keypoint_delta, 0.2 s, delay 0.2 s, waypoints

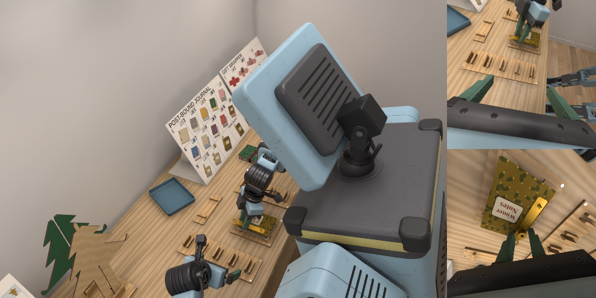R -2 1009 819, -27 96 -6, 22 0 -98, 28. L -81 924 596, 32 72 62, 89 -1 -46, 110. Base. Camera 1056, -5 64 77, 100 7 0

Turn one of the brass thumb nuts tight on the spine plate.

R469495494554511507578510517 L500500500 B500500500
